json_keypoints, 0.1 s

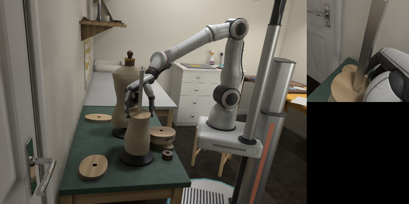R 463 337 225, -22 36 -90, 83 56 2, 59, tips 21 13 177, 21 122 178, 9 64 89, -15 61 80, -31 60 72. Base. Camera 232 1267 608, 17 -93 -32, -97 -21 8
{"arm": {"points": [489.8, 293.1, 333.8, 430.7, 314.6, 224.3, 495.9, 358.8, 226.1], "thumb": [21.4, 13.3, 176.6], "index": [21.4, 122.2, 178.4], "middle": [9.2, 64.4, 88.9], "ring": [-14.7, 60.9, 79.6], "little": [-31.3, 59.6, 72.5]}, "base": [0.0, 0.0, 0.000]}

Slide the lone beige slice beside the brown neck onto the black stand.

{"arm": {"points": [490.3, 292.1, 332.5, 435.6, 318.3, 223.8, 490.4, 355.4, 225.3], "thumb": [20.9, 12.7, 176.7], "index": [21.5, 122.3, 178.4], "middle": [9.2, 64.4, 88.8], "ring": [-15.0, 61.4, 79.2], "little": [-30.7, 59.5, 72.5]}, "base": [0.1, -0.1, 0.000]}
